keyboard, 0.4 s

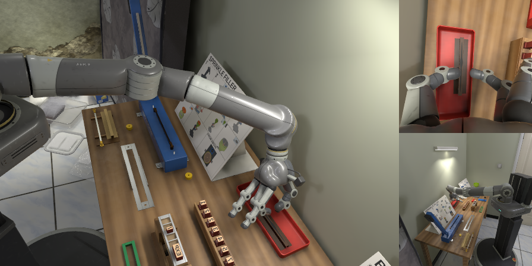R 267 796 541, 6 90 -43, -90 -14 -42, 18, tips 0 -22 157, 30 123 159, 0 19 160, -30 124 157. Base. Camera 868, 4 67 74, 100 -6 0

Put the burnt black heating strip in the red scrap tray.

> a55 r41 s2 index 0 1 -1
